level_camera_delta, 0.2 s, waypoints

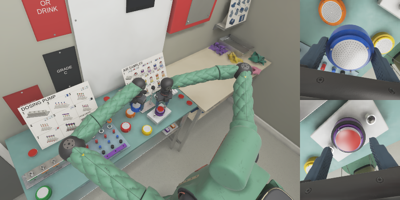R 214 1028 865, 1 100 -2, 93 0 37, 67. L 26 987 799, 0 100 0, 88 0 -47, 75. Base. Camera 1152, 9 75 66, 99 -12 0

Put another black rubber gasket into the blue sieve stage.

R507459515495514499527 L500499500500500500493 B500500500
